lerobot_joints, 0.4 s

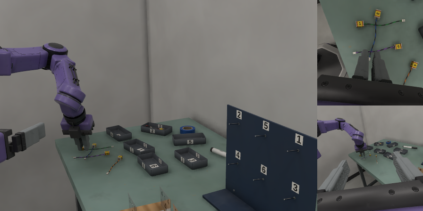R joints 122 44 38 93 54 -79 83, 507 -88 281, -15 99 -7, 99 15 3, 94. L joints 81 83 79 132 25 122 116, 333 378 49, -11 39 -91, 96 28 0, 13. Torso joints 777. Camera 1020 -601 510, -37 89 -27, 93 37 -3
{"right_j1.pos": 122.3, "right_j2.pos": 44.1, "right_j3.pos": 37.8, "right_j4.pos": 93.4, "right_j5.pos": 54.0, "right_j6.pos": -78.9, "right_j7.pos": 82.7, "right_grip.pos": 100, "left_j1.pos": 81.0, "left_j2.pos": 83.4, "left_j3.pos": 79.2, "left_j4.pos": 132.5, "left_j5.pos": 24.6, "left_j6.pos": 121.7, "left_j7.pos": 115.8, "left_grip.pos": 14, "t1.pos": 776.5}

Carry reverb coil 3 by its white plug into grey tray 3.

{"right_j1.pos": 122.3, "right_j2.pos": 44.0, "right_j3.pos": 37.9, "right_j4.pos": 93.4, "right_j5.pos": 54.0, "right_j6.pos": -78.9, "right_j7.pos": 82.7, "right_grip.pos": 100, "left_j1.pos": 78.8, "left_j2.pos": 82.1, "left_j3.pos": 77.6, "left_j4.pos": 130.6, "left_j5.pos": 24.4, "left_j6.pos": 117.4, "left_j7.pos": 118.2, "left_grip.pos": 14, "t1.pos": 776.5}
